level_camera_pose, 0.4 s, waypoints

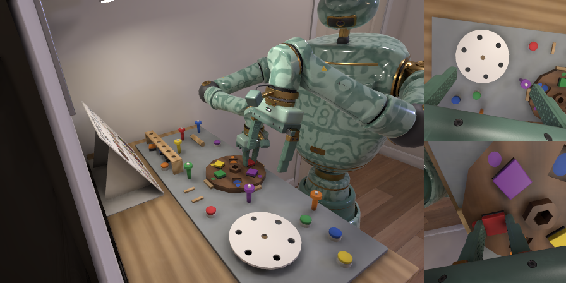R 115 501 826, -7 99 12, -85 0 -52, 31. L 109 296 513, -21 97 -9, -42 0 91, 110. Base. Camera 550, -2 45 89, 100 5 0
R529625457493599512415500448031 L527574378479597491458500591110 B500500500

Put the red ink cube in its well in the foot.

R529625457493599512415500448046
